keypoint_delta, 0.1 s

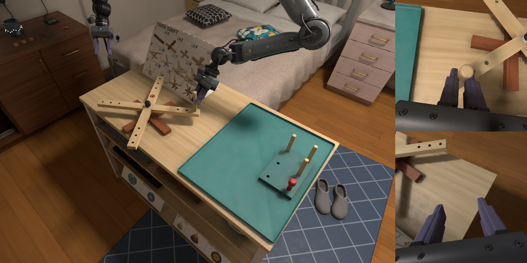R -481 640 1139, -3 79 -61, -100 0 5, 56. L -6 689 821, -46 79 -41, -66 0 75, 14. Base. Camera 825, 0 74 68, 100 0 0

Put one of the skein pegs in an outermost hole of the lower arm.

R500500500 L500507501508500489490500511 B500500500
